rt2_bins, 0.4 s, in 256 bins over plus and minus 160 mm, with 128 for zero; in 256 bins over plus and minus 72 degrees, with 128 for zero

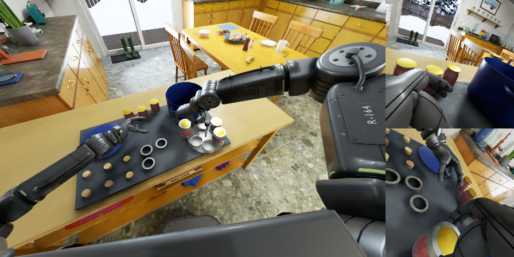R 503 -20 140, 0 -1 -100, 46 89 -1, 48, tips 10 9 104, 20 68 106, 6 71 105, -8 36 47, -18 35 43. L 549 167 104, 28 -84 -47, -95 -32 0, 67, tips 13 1 105, 20 -79 106, 6 -79 105, -8 -34 55, -18 -33 50. Base. Camera 129 -8 583, 61 -8 -79, -12 -99 0

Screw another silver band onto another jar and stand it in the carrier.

0 143 118 127 127 127 99 149 130 130 127 128 127 128 128 127 128 128 128 128 128 128 128 176 189 131 130 129 139 43 128 128 128 128 128 128 128 128 128 128 128 128 128 128 128 128 128 128
